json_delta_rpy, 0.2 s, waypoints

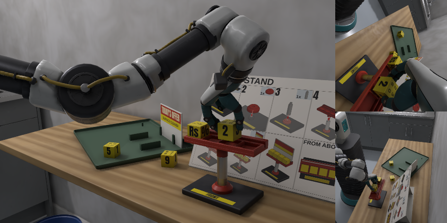R 533 -523 188, 41 -13 -90, -3 99 -16, 36, tips 15 19 124, 24 70 125, 7 69 126, -10 43 56, -22 42 51. Base. Camera -141 -928 424, 73 64 -25, 65 -76 -4

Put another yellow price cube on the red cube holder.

{"arm": {"position": {"x": 1.0, "y": -0.3, "z": -2.0}, "rotation": {"roll": 0.3, "pitch": -0.1, "yaw": 0.0}, "grip": 0.22, "thumb": {"thumb_x": 1.4, "thumb_y": 16.1, "thumb_z": -3.0}, "index": {"index_x": -1.5, "index_y": -7.1, "index_z": -1.8}, "middle": {"middle_x": -0.8, "middle_y": -8.7, "middle_z": -3.2}, "ring": {"ring_x": -0.1, "ring_y": 0.2, "ring_z": -0.1}, "little": {"little_x": 0.7, "little_y": -0.8, "little_z": 0.7}}, "base": {"forward": 0.0, "left": -0.2, "turn_left": 0.0}}
